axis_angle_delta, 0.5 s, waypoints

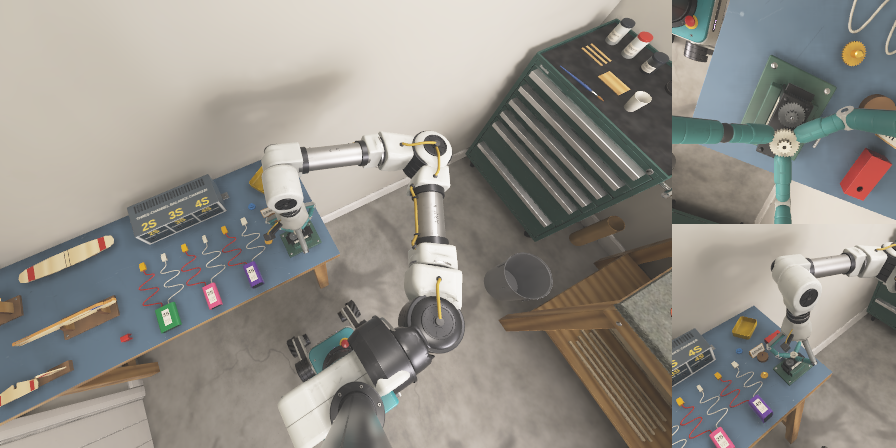R 443 -88 48, 0 0 -100, 99 -15 0, 18, tips 0 -15 166, 14 8 167, -14 7 167. Camera 136 -36 891, 31 -18 -93, -51 -86 0

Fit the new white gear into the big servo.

position: -0.1 0.1 -0.7; gripper: 0.2; thumb: 0.0 1.3 -0.8; index: -1.5 -0.9 -0.9; middle: 1.6 -0.9 -1.0
